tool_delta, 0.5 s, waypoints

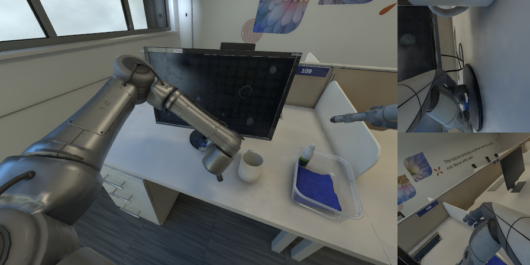R 388 187 313, -19 50 84, 98 3 20, 104, tips 9 -10 133, 25 112 135, 7 113 135, -11 113 131. L 30 468 515, -54 55 63, -72 9 -69, 7, tips 17 -34 122, 19 -65 124, 7 -48 69, -11 -46 62. Camera 507, 0 61 79, 100 0 0

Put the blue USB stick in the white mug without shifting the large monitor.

R500500500500500500500 L506504434494533499493t501494499i501505498m500500502r500501501
